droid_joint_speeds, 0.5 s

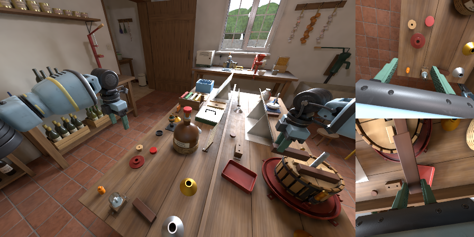R joints 122 62 -101 89 -84 89 139, 511 -425 263, 0 0 -100, -92 39 0, 29. L joints 116 33 -88 65 92 -97 2, 612 271 302, 0 1 -100, -50 -87 0, 76. Torso joints 461. Base. Camera 167 0 636, 83 0 -56, 0 -100 0

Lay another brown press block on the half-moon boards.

[-0.11, -0.35, 0.04, -1.01, 0.02, 0.03, -0.63, 0.99, 0.00, 0.01, 0.00, 0.01, 0.00, 0.00, 0.01, 0.31, 0.000, 0.000, 0.000, 0.000]
